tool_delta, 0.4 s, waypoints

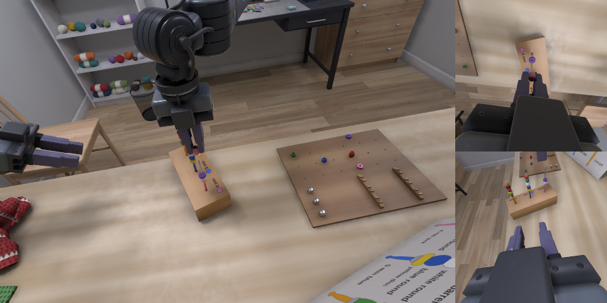R -360 321 348, 83 52 19, 22 0 -98, 30. L -99 318 345, 0 100 0, -100 0 -8, 12. Base. Camera 512, -7 70 71, 99 10 0

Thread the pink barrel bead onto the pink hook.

R500501500 L501500523500500500488 B500500500
